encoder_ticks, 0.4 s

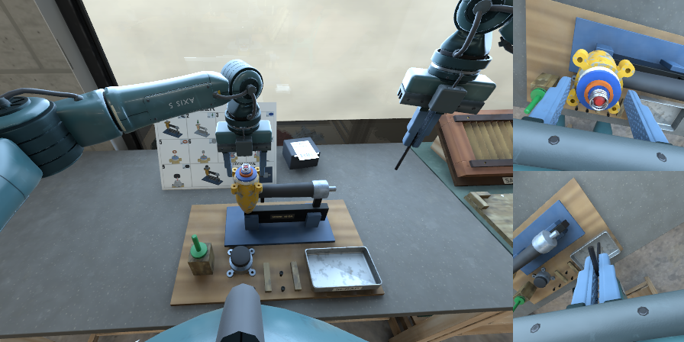R joints 114 61 -99 97 -76 101 -120, 451 -327 353, 0 1 -100, -39 -92 -1, 4. L joints 91 11 -88 77 -90 92 -114, 500 1 243, 0 -1 -100, 0 -100 1, 66. Torso joints 459. Base. Head -3 42. Camera 113 -4 593, 74 -4 -67, -5 -100 0
3347,2738,925,3155,1181,3194,683,4,3080,2170,1050,2919,1024,3095,747,66,459,0,0,2048,2014,2530

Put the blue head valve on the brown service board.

3347,2738,925,3155,1181,3194,683,0,3079,2171,1049,2918,1023,3094,746,62,459,0,0,2048,2014,2530
